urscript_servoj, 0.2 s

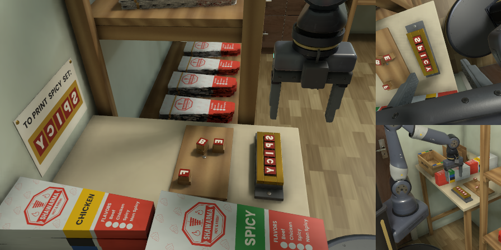R joints 37 10 106 0 65 78, 315 -193 146, -1 0 -100, -91 42 1, 80. Torso joints 423. Base. Camera 596 189 500, -16 -75 -64, -96 26 -6
servoj([0.6449, 0.1683, 1.8524, -0.0037, 1.1262, 1.3561])
rq_move(69)
set_torso([0.423])
set_base([0.000, 0.000, 0.0000])

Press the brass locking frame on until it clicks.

halt
